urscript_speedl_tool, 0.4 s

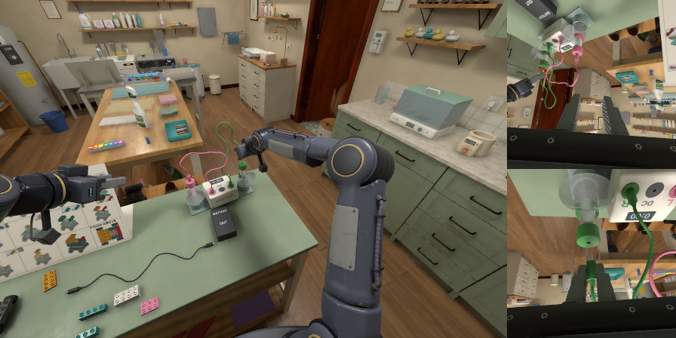R -47 483 681, -38 71 60, -84 1 -55, 12. L -354 341 370, 18 56 81, -98 0 21, 31. Base. Camera 692, 0 64 77, 100 0 0

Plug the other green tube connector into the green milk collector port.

speedl(in_tool([0.011, -0.003, 0.008, 0.00, 0.00, 0.00]), a=5) # right
rq_move(255) # right
speedl(in_tool([0.000, 0.000, 0.000, 0.00, 0.00, 0.00]), a=5) # left
rq_move(184) # left
set_base([0.000, 0.000, 0.000])
